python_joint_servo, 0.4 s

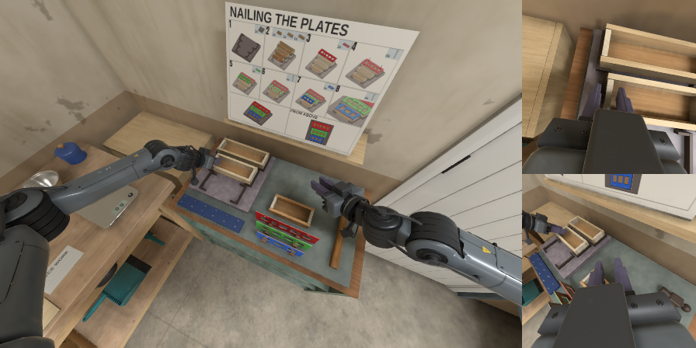R joints 79 65 -93 130 -21 -33 95, 523 -132 237, 72 48 -50, 55 -83 0, 22. L joints 74 49 -92 83 -36 -17 97, 676 283 81, 60 -17 -78, -28 -96 0, 30. Torso joints 389. Base. Head 8 58. Camera 228 10 728, 53 7 -85, 14 -99 0
right.servo_j([1.382, 1.136, -1.625, 2.273, -0.368, -0.568, 1.656])
right.gripper.move(0.022)
left.servo_j([1.287, 0.861, -1.598, 1.443, -0.631, -0.292, 1.695])
left.gripper.move(0.030)
torso.move(0.389)
base.move(0.000, 0.000, 0.000)
head.move(0.139, 1.011)

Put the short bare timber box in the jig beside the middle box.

left.servo_j([1.304, 0.871, -1.585, 1.463, -0.662, -0.295, 1.708])
